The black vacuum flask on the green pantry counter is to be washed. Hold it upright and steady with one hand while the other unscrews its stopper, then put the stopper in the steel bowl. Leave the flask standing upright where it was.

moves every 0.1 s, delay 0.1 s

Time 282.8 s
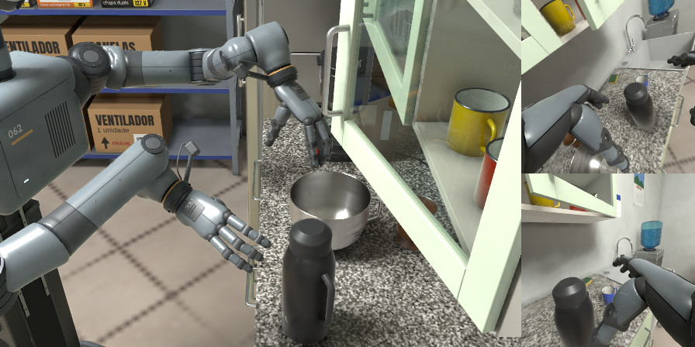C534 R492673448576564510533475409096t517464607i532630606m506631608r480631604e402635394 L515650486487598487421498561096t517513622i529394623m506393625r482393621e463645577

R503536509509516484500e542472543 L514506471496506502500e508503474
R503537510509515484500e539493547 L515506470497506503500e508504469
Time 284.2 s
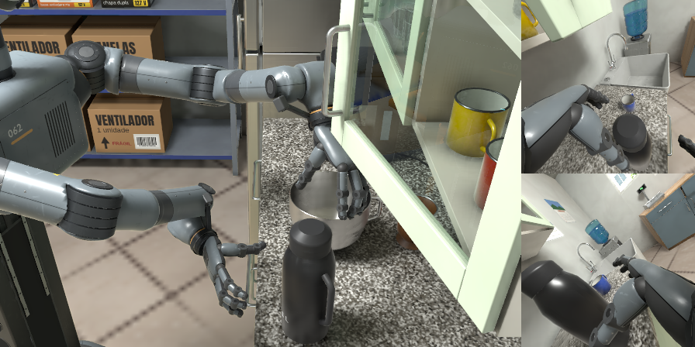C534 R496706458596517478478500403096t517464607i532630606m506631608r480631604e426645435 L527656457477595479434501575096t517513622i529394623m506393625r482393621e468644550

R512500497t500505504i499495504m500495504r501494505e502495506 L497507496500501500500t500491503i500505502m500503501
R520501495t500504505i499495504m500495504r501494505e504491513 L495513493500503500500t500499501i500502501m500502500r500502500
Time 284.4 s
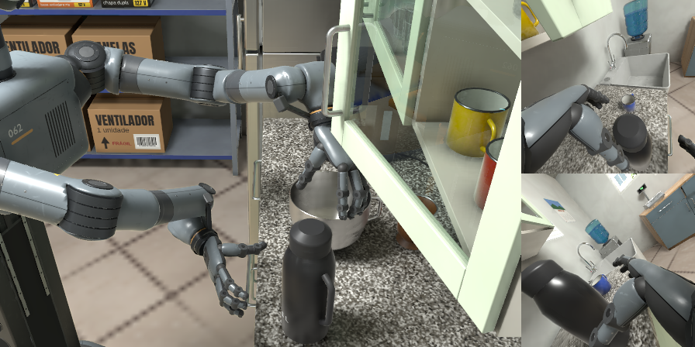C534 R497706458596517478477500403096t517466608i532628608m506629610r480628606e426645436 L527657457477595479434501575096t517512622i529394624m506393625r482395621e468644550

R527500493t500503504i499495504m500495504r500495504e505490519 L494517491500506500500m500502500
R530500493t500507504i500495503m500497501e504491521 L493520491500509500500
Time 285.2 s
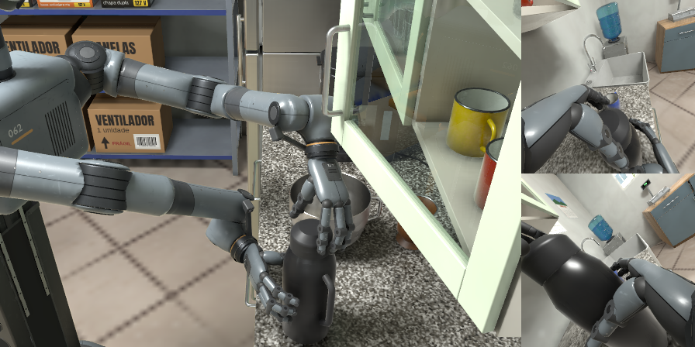C534 R520707452596517478477500403096t517477617i531619615m506622615r480622611e428645450 L521672450473595485453501588096t517511622i529397625m506396625r482396621e467649545

R508500497t500492496 L498505498500502500500
R503501498t500490495 L499502499
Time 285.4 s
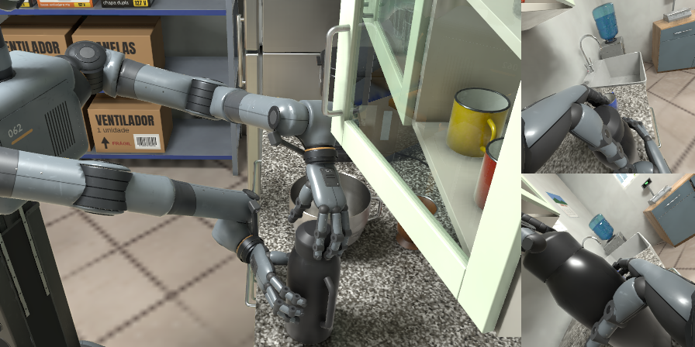C534 R522707452596517478478500403096t517475616i531620614m506622615r480622611e427646450 L520673450473595486455501589096t517511622i529397625m506395625r482396621e467650545

Rt500494497
hold
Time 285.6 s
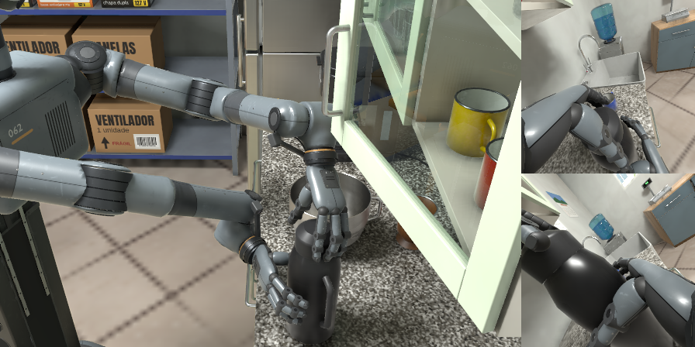C534 R523707451596517478478500403096t517471614i531622613m506623615r480622611e427646450 L520674450473595486456501590096t517511622i529397625m506395625r482396621e467650545

Rt500494496
hold
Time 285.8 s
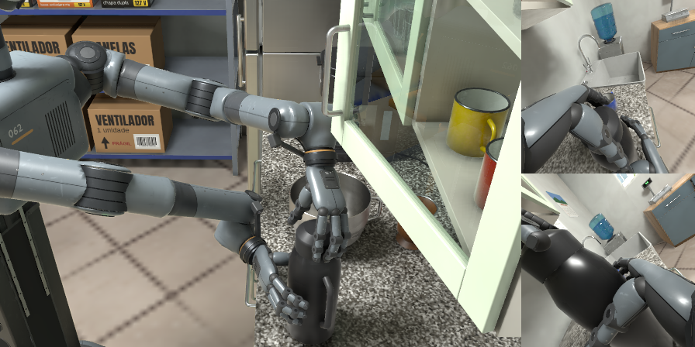C534 R523707451596517478478500403096t517474616i531622613m506623615r480622611e427646450 L520674450473595486456501590096t517511622i529397625m506395625r482396621e467650545

Rt499491494
Rt500498498 L501500500
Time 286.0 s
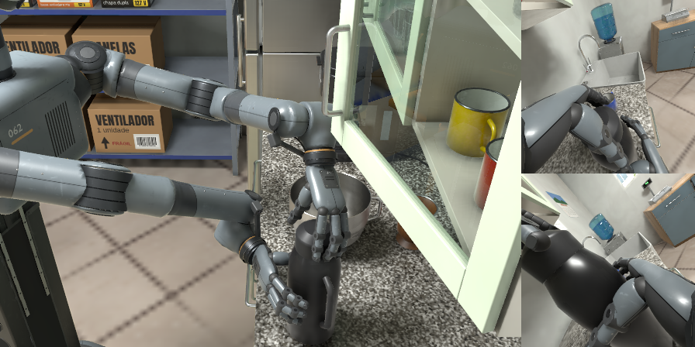C534 R523707451596517478478500403096t517469613i531622613m506623615r480622611e427646450 L520674450473595486456501590096t517511622i529397625m506395625r482396621e467650545

R501500502t499500500e499504498 L502500500
R502500503t500501501e499507499 L503500500
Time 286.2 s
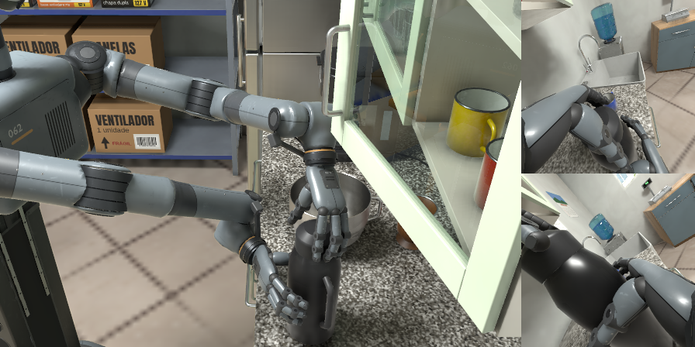C534 R523707451596517478478500403096t517468612i531622613m506623615r480622611e427647450 L520674450473595486456501590096t517511622i529397625m506395625r482396621e467650544

R504500504e498507502 L506500500
R505500505t500501501e498507504 L508500500
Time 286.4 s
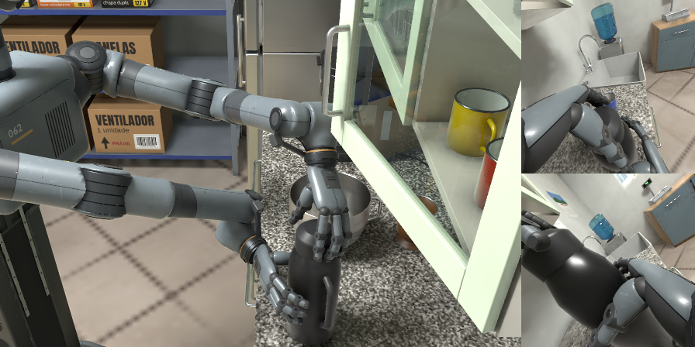C534 R524707452596517478477500403096t517469613i531622613m506623615r480622611e427648450 L521674450473595486456501590096t517511622i529397625m506395625r482396621e467649544

R504500504e498506502 L506500500
R502500502 L503500500
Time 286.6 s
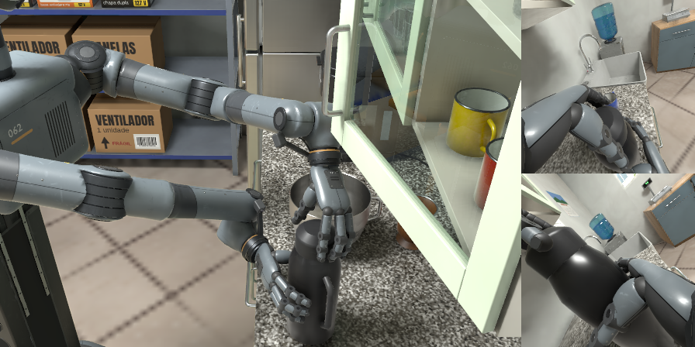C534 R525707453596517478478500403096t517471614i531622613m506623615r480622611e426650451 L523674450472595486456500590096t517511622i529397625m506395625r482396621e467648542

hold
hold
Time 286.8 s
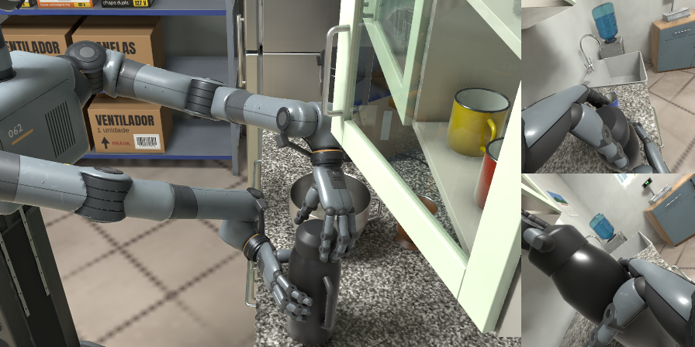C534 R525707453596517478477500403096t517472615i531622613m506623615r480622611e426650451 L523674450472595486456500590096t517511622i529397625m506395625r482396621e467648542

Rt500499499i500499501m500499501r500499501 Lt500497501i500501500m500501500r500501500
Rt500504501i499495504m500495504r501495504 L500500500t500493501i500504500m500505500r500505500
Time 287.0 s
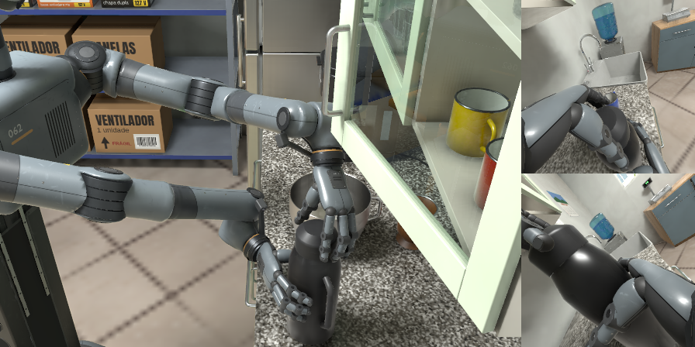C534 R525707454596517478478500403096t517472615i531622613m506623615r480622612e426650451 L523674450473595486456501590096t517511622i529398625m506396625r482396621e467648542

Re500503498 Li500504500
Rt500504502i500499501m500495504r501494504 Lt500496501i500501499m500505500r500505500
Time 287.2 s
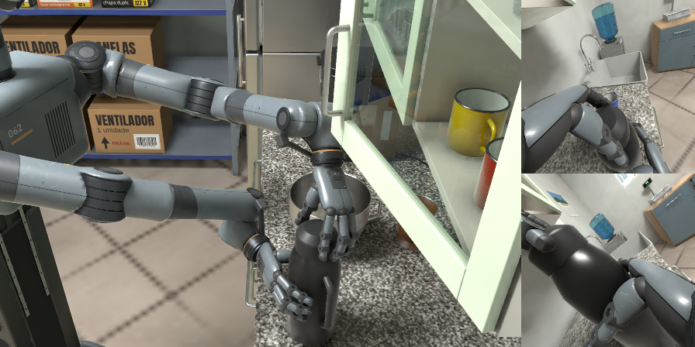C534 R525707453596517478477500403096t517474615i531619616m506619618r481618614e426650451 L523674450473595486456501590089t516508622i528404626m506399625r483400621e467648542

Rt500501501i500501499m500494504r501494504 Lt500502501i501494499m500505500r500505500
R501500500t500495497m500494503r501494503 Lm500505500r500505500
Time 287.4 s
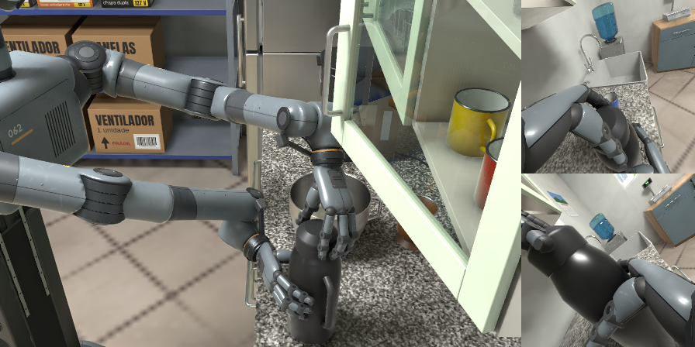C534 R525707454596517478478500403096t517476616i531619615m506616620r481615617e426651451 L523674450473595486456501590088t516507623i528404626m506402625r483402621e467648542

Rm500494503r501494503 Lm500505500r500505500
Rm500494503r501494503 Lm500505500r500505500
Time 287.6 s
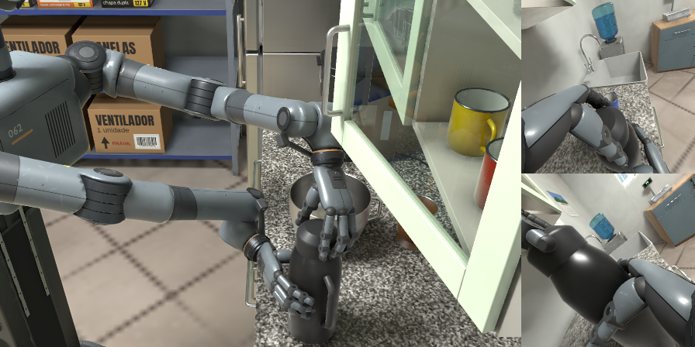C534 R525707454596517478478500403096t517472614i531620615m506612622r482612618e426651451 L523674450473595486456501590089t516509623i528400625m506405625r483406621e467648542

Rr500498501 Lm500505500r500505500
Rm500495502r500501499 Lm500505500r500505500
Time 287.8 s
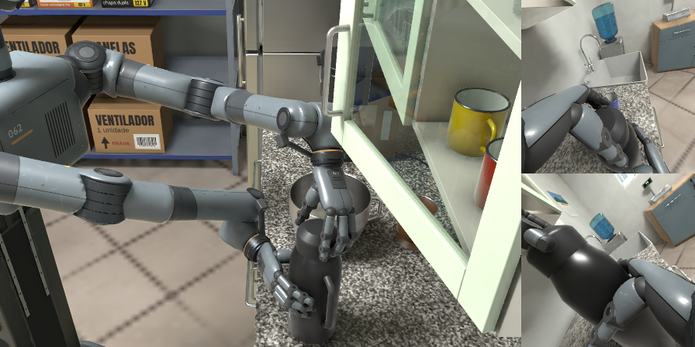C534 R525707453596517478477500403096t517470613i531620615m506609624r482610620e426651451 L523674450473595486456501590089t516509623i528400625m506408625r483409621e467648542

Rm500495501 Lt500491502i500502500m500502500r500499500
Rm500500501 Lt501473504i499512503m500506500r500498500
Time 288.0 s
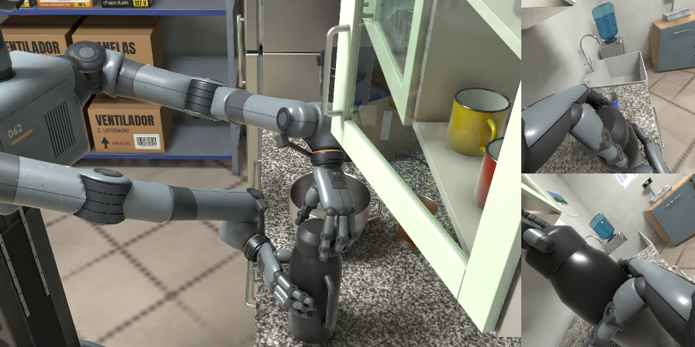C534 R525707453596517478477500403096t517470613i531620615m506607624r482611618e426651451 L523674450473595486456501590086t516508623i528401626m506409625r484411621e467648542

Rt499512507i500492504m500496501r500499500 Lt502456501i499521503m500511499
Rt499527512i499483507m500491501r500497501 Lt502456498i499520502m500514499
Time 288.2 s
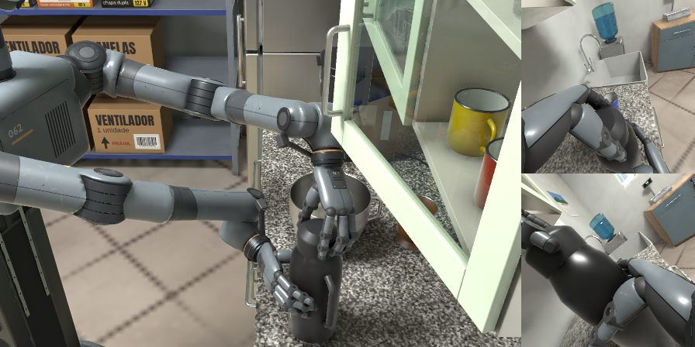C534 R525707453596517478478500403096t517472614i530618616m506608625r482611618e426651451 L523674450473595486456501590073t516498625i528408627m506408625r483408621e467648542

Rt499539513i499477507m500485501r500495502 Lt502459497i499519501m500517498
Rt500533509i499482505m500484501 Li499519501
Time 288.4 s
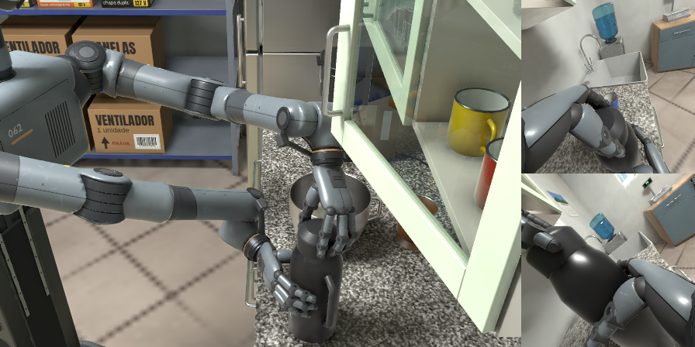C534 R525707454596517478477500403096t516484621i530610619m506607625r482610619e426651451 L523674450473595486455501589072t516497626i528408627m506408625r483408621e467648542

Rt501535506i498473507m500473499r500495502 Li499519501
R500500499t501538503i498474507r500494502 Li499519501
Ri498474507r500494502 L500500500
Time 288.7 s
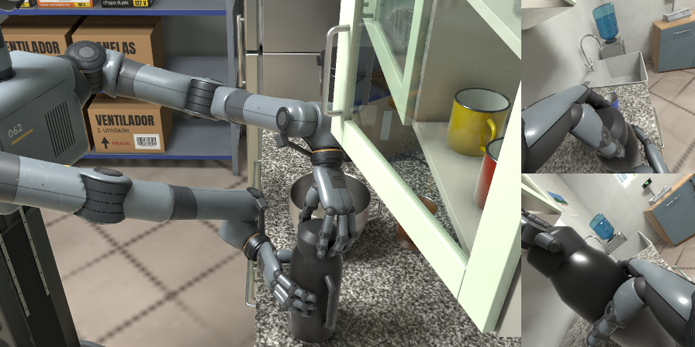C534 R525707454596517477477500403096t516487621i529610620m506606625r482609619e426651451 L523674450473595485455501589072t516497625i528408627m506408625r483408621e467648542

Rt501535502i498474506r500494502
Ri499476505r500489503
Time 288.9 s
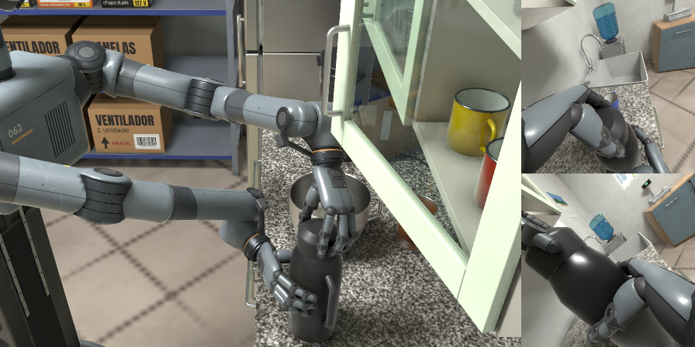C534 R525707453596517477477500403096t517488621i529607622m506603625r482606620e426651451 L523674450473595486455501589072t517497625i528408627m506409625r483408621e467648542

R497500501 L496501500
R494500501 L492501499
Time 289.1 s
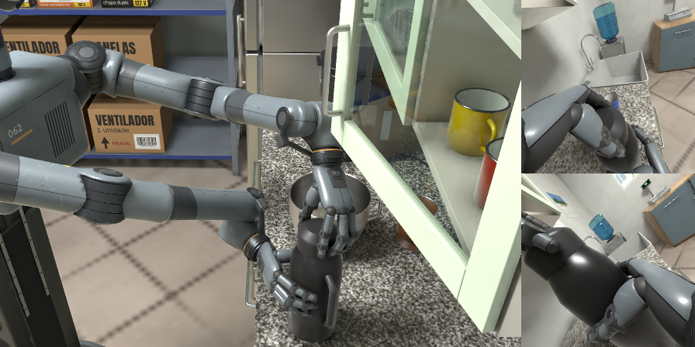C534 R525707454596517477477500403096t517489622i529607622m506603625r482605621e426651451 L523674450473595486455501589072t517497625i528408627m506409625r483408621e467649543

R492500500i499476505r500492502 L491501499
R492500500i499476505m500476499r500492502e502492495 L492501499
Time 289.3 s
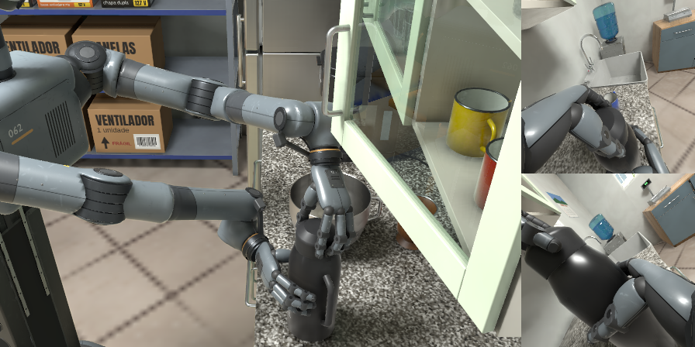C534 R524707454596517477477500403096t518489622i529607621m506603625r482605621e426650449 L522674450473595486455501589072t517497625i528408627m506409625r483408621e467650544

R494500500t499534502i499476505r500492502e502493498 L495501500
Ri499475505r500492502
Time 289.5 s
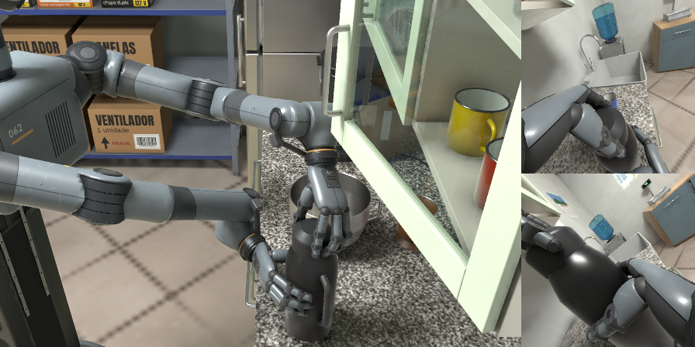C534 R522707454596517478477500403096t518489622i529608621m506604625r482606621e427648449 L520674450473595486455501589072t517497625i528408627m506409625r483408621e467650545

Ri499475505m500475499r500492502
Rt498533501i499475505r500491502
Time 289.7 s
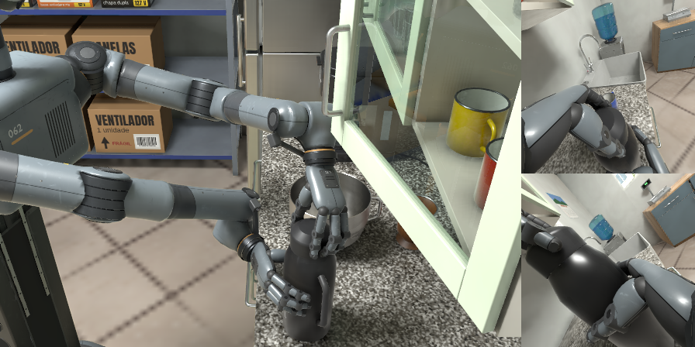C534 R522707454596517477477500403096t518489622i529608621m506604625r482606621e427648449 L520674450473595486455501589072t517497626i528408627m506409625r483408621e467650545

Ri499475505r500491502
Ri499475505m500474499r500491502 L499501499500497500500
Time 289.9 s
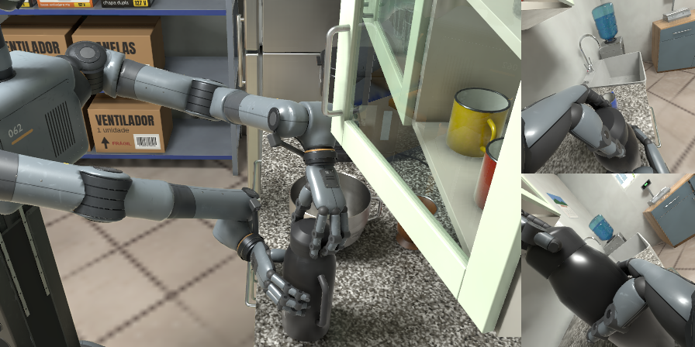C534 R522707454596517477477500403096t518489622i529608621m506604625r482606621e427648449 L520674450473595486455501589072t517497626i528408627m506409625r483408621e467650545

Ri499475505r500491502 L500501499500493500500
Rt498531502i499474506r500491502 L500501500500486500500
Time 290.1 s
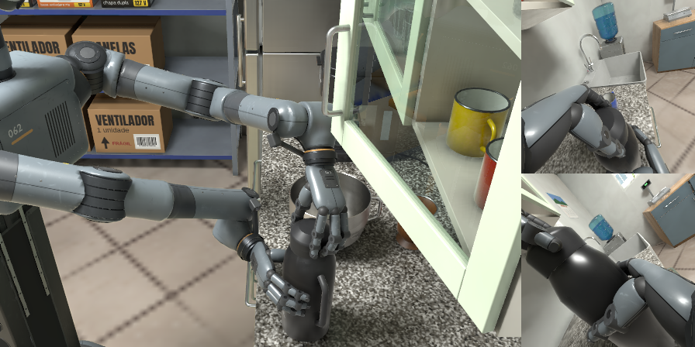C534 R521707454596517478477500403096t518490622i529609621m506605625r482607621e427648449 L520674450473595485452500588071t515497625i528409627m506409625r483408621e467651546

Ri499475506r500490502 L501501500500478500500
Rt498531502i499475506m500473499r500490502 L501501500500468500500
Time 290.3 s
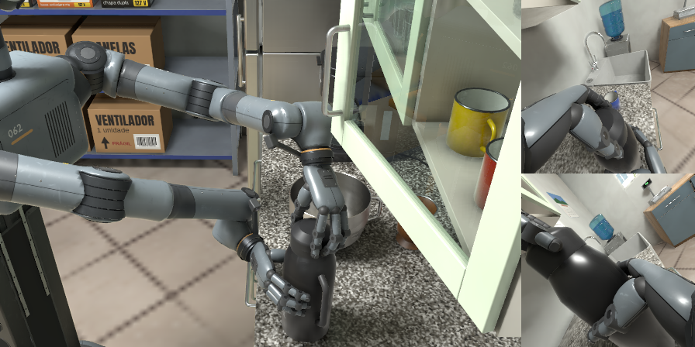C534 R522707454596517479478500402096t517489622i529609621m506605625r482607621e427648448 L520673450475595482442500582071t509497625i527410628m506408625r483408621e466653549

Rt499531502i499474506r500490502 L502502499500460499500t514460497i499515500
Rt500531502i499475505r500490502 L503502500500455499500t521460498i499514500m500518497r500507500
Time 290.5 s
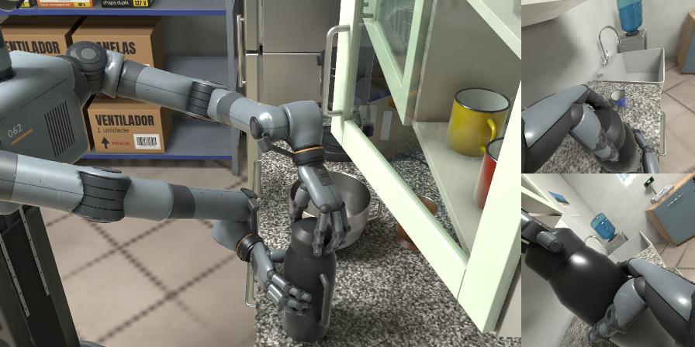C534 R522707454597517481480500402096t515489622i529608621m506604625r482607621e427647447 L519673449479595477426500567070t502497623i527412628m506408625r483408621e466655551

Rt501530502i499475505r500490502 L503502501500453499500t524459498i499513500r500507500
Ri499475505r500490503 L503501501500452499500
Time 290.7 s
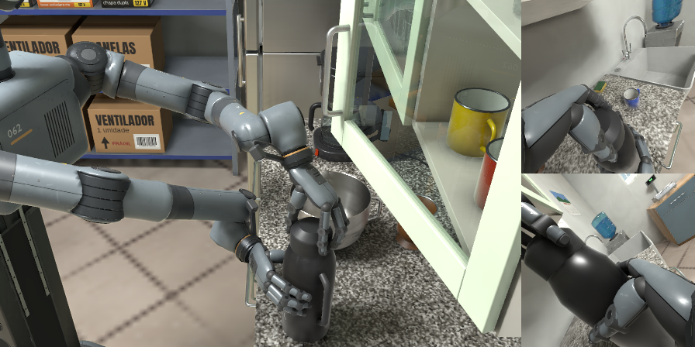C534 R521707454597516481481500402096t515489622i529608621m506604625r482607621e427647447 L520673449487595472409500541071t510497625i527411628m506408625r484410621e465657550

Ri499475505r500490503 L500500500500453499500i499517501m499517498r499496500
Ri499475506r499490503 L499500499500455500500t506459496m499516498r499494500e497498467
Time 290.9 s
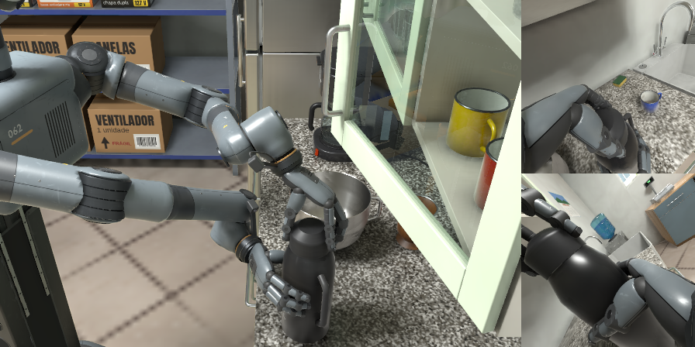C534 R521707454596517479479500402096t516489622i529608621m506605625r482607621e427648448 L522674449498595469400501508071t519497625i527409628m506409625r484413621e464658545

Ri499475506r499490502 L498499499500455500500
Ri499475505r499491502 L498499499500455500500t504460496m499516498r500505500
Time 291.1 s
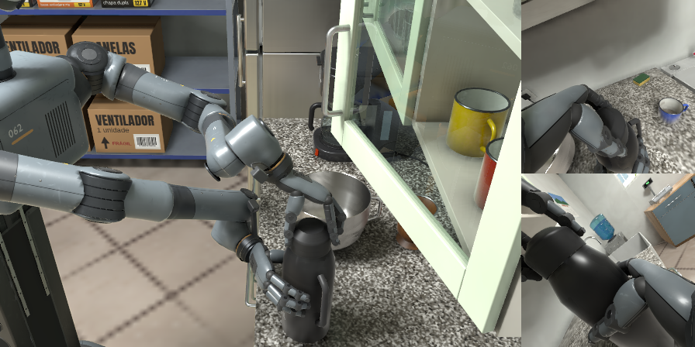C534 R521707454596517478478500402096t516489622i529609621m506605625r482607621e427648448 L522674449508595470403501476071t519497625i528409628m506409625r483408621e463657537

Ri499474506m500472499r499491502 L498499499500456501500
Rt500530502i499474505r499490502 L498499499500457501500e488481452
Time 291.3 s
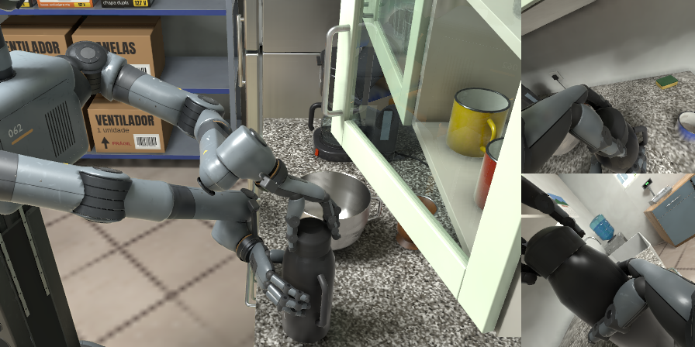C534 R521707454596516478478500402096t516489622i529608621m506604625r482607621e427648448 L523674450518595475416501446071t519497625i528409628m506409625r484410621e461655527

Ri500475505r499490502 L498500499500460500500m499516498r500497500e490470458
Ri500474506r499490502 L498499500499470500500
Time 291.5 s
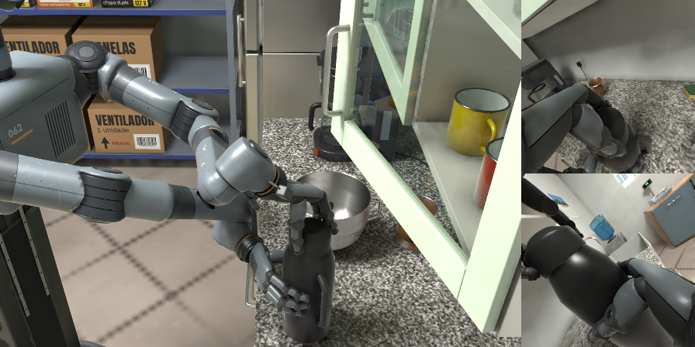C534 R521707453596516478478500403096t517489622i529608621m506604625r482607621e427648448 L523674450524595481436501423071t519497625i527409628m506409625r484412621e459649518

Ri500475506r499490502 L498499500499481500500t503460496e492484478
Ri500474506r499490502 L498499500499490501500r500501500
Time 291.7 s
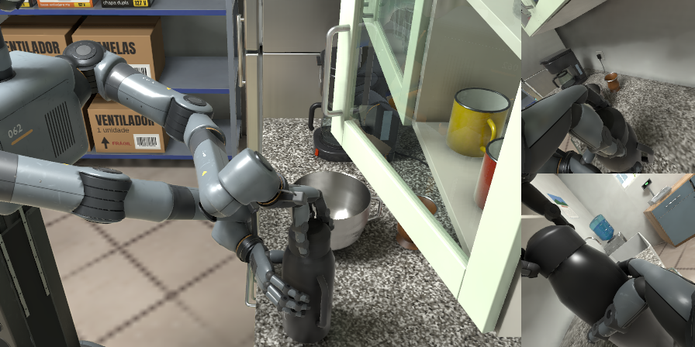C534 R521707453596516478478500403096t517489622i529609621m506604625r482606621e427648448 L523674450528595486452501412071t519497625i527409628m506409625r483409621e457646513

Ri500474506r499490502 Li499517500r500504500
Ri500474506r499490502
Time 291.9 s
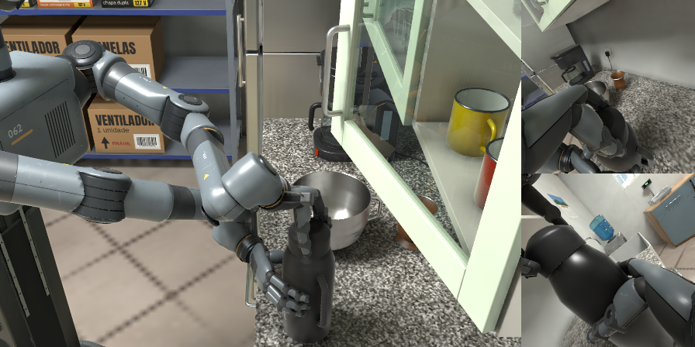C534 R521707453596516478478500403096t517489622i529609621m506604625r482606621e427648449 L523673450528595488457501410071t518497625i527409628m506409625r484410621e457645512

Ri500474506m500471499r499490502 L498500499499500500500i499517500r500498500
Ri500474506r499490502
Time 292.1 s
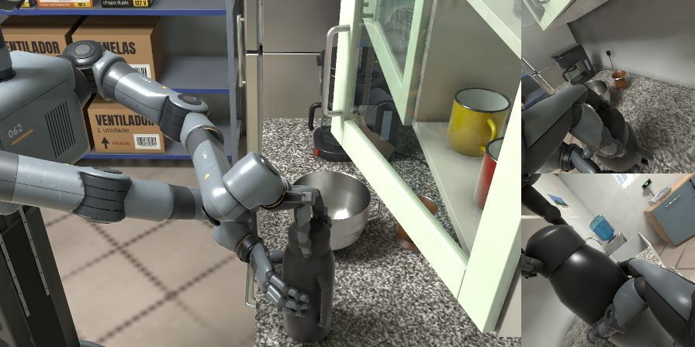C534 R521707453596516478478500403096t517489622i529609621m506604625r482606621e427648449 L523673450528595488457502410071t518497625i528409628m506409625r484412621e457645512

Ri500474506r499490502 L500500500500500500500t503461497i499517501
Ri500474506r499490502 Lt502461497i499517501r500501500
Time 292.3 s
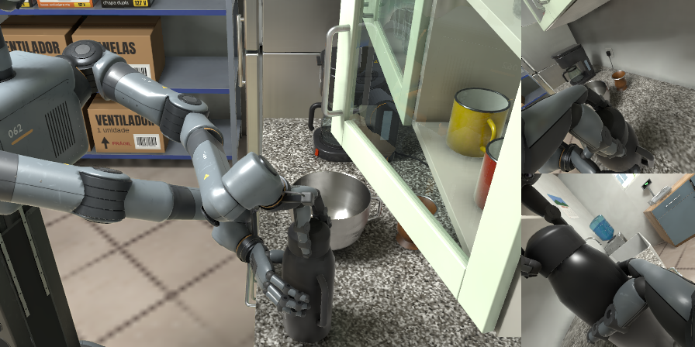C534 R521707453596516478478500403096t517489622i529609621m506604626r482606621e427648449 L523673450529595488457502410071t518497625i527409628m506409625r483409621e457645512

Ri500474506r499490502 Li499517501r500504500
Ri500474506r499490502
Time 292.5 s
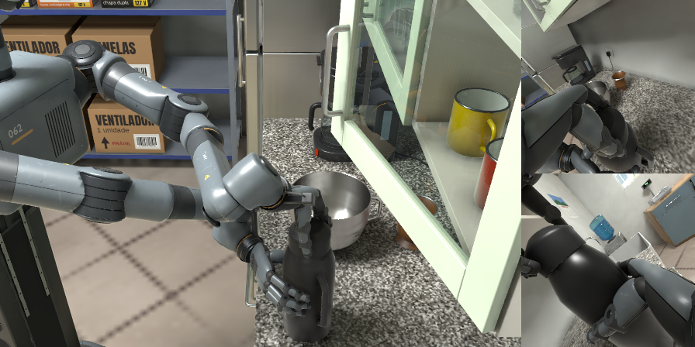C534 R521707453596516478478500403096t517489622i529609621m506604626r482606621e427648449 L523673450529595488457502410071t518497625i527409628m506409625r484411621e457644512

Ri500474506r499490502 Lt502466498i500512501m500513499r500499500
Ri500474506r499490502 L498500499t501486501i500506501m500506500r500498500
Ri500474506r499490502 L498500499498500501500t500501500i500499500m500499500
